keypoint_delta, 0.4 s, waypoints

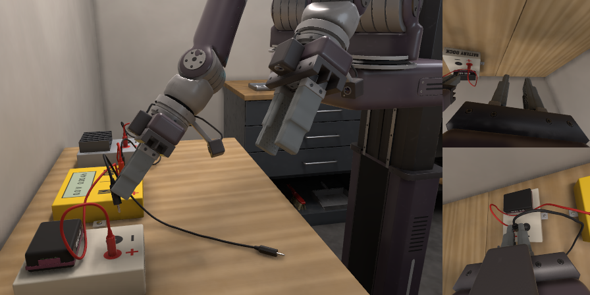R -151 233 528, -54 74 -41, -32 27 91, 11. L 67 128 426, -41 76 -50, 45 -31 -84, 31. Base. Camera 1215, 0 30 95, 100 0 0

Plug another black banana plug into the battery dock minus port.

R506532491474498529475482509 L500500500 B500500500
